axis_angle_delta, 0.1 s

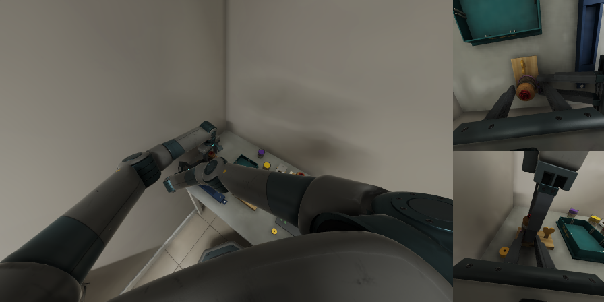R 656 -55 36, 55 -75 -37, -81 -59 0, 30. L 677 -86 52, 13 -1 -99, -58 81 -8, 73. Base. Camera 129 -21 817, 58 -18 -79, -29 -96 0

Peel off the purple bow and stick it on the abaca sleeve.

right position: 0.0 -0.1 0.0; rotation: -0.47 -0.72 -0.51 0.1; gripper: 2.9
left position: 0.0 0.0 -0.4; rotation: 0.02 -0.99 -0.15 0.1
base: 0.0 0.0 0.0
